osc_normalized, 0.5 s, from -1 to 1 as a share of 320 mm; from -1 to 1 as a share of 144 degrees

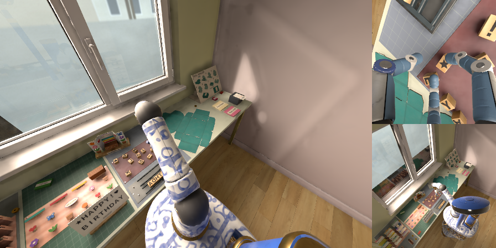R 477 -161 818, -43 -5 -90, 89 9 -44, 43, tips 0 -29 147, 25 15 146, -25 15 146. Base. Head -46 44. Camera -3 92 1537, 50 -52 -69, -72 -69 0

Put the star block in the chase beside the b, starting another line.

[0.000, 0.000, -0.010, -0.001, 0.001, 0.002, 0.40, 0.000, 0.000, 0.000, 0.000, 0.000, 0.000, 0.000, 0.000, 0.000, 0.000, 0.000, 0.000, 0.000, 0.000]
